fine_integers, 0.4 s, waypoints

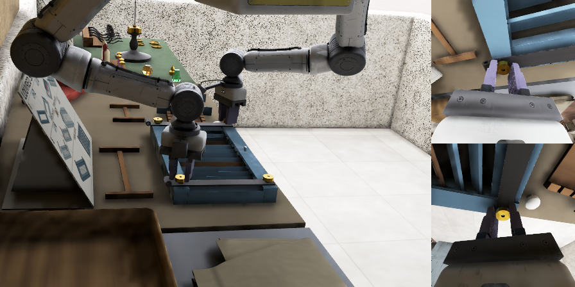R 400 -199 863, 0 0 -100, 100 5 0, 24. L 84 141 868, 1 1 -100, -66 -75 -1, 24. Base. Camera -954 761 1412, 77 -53 -36, -53 -84 9
40005,-19896,86335,21598,22800,-87,2443,8402,14092,86843,-29302,11127,-42,2443,0,0,0

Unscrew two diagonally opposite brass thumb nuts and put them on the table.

40041,-19812,86335,16514,26738,41,2095,8413,13806,86756,-31037,4941,-14,2089,2,-3,0
